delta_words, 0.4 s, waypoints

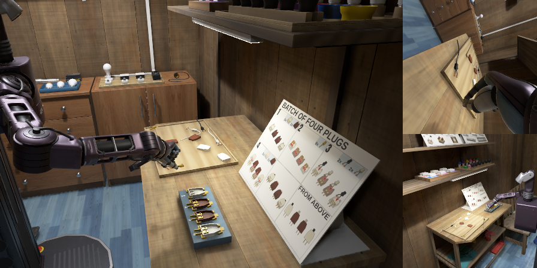R -98 513 854, 49 85 19, -16 -13 98, 0, tips 12 34 104, 14 44 106, 5 37 59, -8 35 53, -18 33 47. Base. Camera 587, -1 42 91, 100 2 0

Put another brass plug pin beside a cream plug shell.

R right 31 down 9 near 85 tipleft 3 open 1t501504498i501495498m500500500r500500500l500500500 B500500500
